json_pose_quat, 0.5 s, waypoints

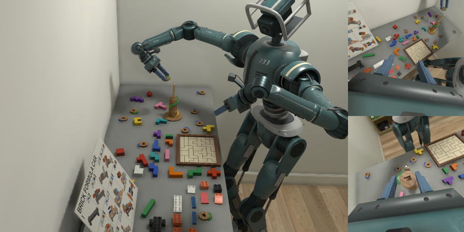R 368 -428 238, -60 43 -67, 58 81 0, 49. L 418 235 394, 24 -66 -71, -94 -34 0, 62. Base. Camera 1164 1367 1135, -37 -78 -50, -91 41 3
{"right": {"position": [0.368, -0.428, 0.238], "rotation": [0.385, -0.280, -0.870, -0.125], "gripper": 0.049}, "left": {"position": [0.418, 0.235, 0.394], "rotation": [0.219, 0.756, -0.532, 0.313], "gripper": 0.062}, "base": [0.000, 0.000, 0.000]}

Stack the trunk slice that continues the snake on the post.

{"right": {"position": [0.350, -0.416, 0.237], "rotation": [0.385, -0.283, -0.870, -0.125], "gripper": 0.043}}
